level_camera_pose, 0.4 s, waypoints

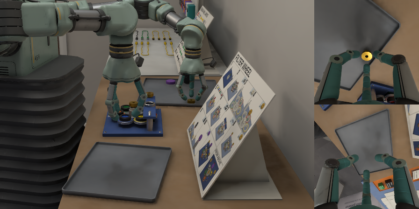R -87 415 1117, 0 100 0, 54 0 -84, 46, tips 0 -31 146, 27 16 147, -27 15 146. L 133 537 1622, 0 100 0, 82 0 -58, 37, tips 0 27 147, 23 -14 147, -23 -13 147. Base. Camera 573, 0 33 94, 100 -1 0
R478604529500600500554500416046t500500500i500500500m500500500 L533634655500600500582500442037t500500500i500500500m500500500 B500500500

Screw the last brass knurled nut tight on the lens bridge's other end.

Rt500501500 L533638655500600500582500442037
